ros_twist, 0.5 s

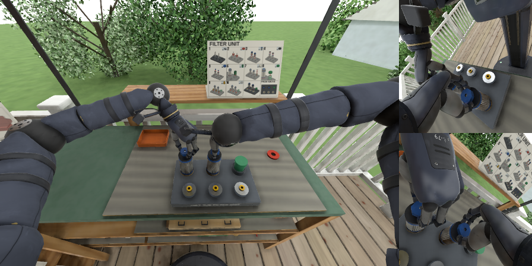R 470 -37 1019, -1 0 -100, 100 -5 -1, 27, tips 16 24 124, 24 66 125, 6 66 125, -10 40 64, -21 39 58. L 463 78 1019, 0 1 -100, 51 86 1, 27, tips 15 -26 124, 24 -68 125, 7 -68 125, -10 -40 64, -21 -39 58. Base. Head 3 42. Camera 134 5 1410, 74 4 -67, 5 -100 0

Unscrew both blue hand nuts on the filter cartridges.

right_twist: {linear: {x: -0.001, y: -0.001, z: -0.001}, angular: {x: 0.00, y: 0.00, z: 1.68}}
right_gripper: {position: 0.010}
right_thumb: {thumb_x: 0.000, thumb_y: 0.009, thumb_z: -0.007}
right_index: {index_x: 0.000, index_y: -0.006, index_z: -0.002}
right_middle: {middle_x: -0.001, middle_y: -0.006, middle_z: -0.002}
right_ring: {ring_x: 0.000, ring_y: 0.000, ring_z: -0.008}
right_little: {little_x: -0.001, little_y: 0.002, little_z: -0.006}
left_twist: {linear: {x: 0.000, y: -0.002, z: 0.002}, angular: {x: 0.00, y: -0.01, z: 1.69}}
left_gripper: {position: 0.011}
left_thumb: {thumb_x: 0.005, thumb_y: -0.013, thumb_z: -0.010}
left_index: {index_x: -0.002, index_y: 0.012, index_z: -0.005}
left_middle: {middle_x: -0.001, middle_y: 0.011, middle_z: -0.004}
left_ring: {ring_x: 0.000, ring_y: -0.002, ring_z: -0.009}
left_little: {little_x: 0.000, little_y: -0.002, little_z: -0.008}
cmd_vel: {linear: {x: 0.000, y: 0.000}, angular: {z: 0.000}}
head: {pan: 0.00, tilt: 0.00}
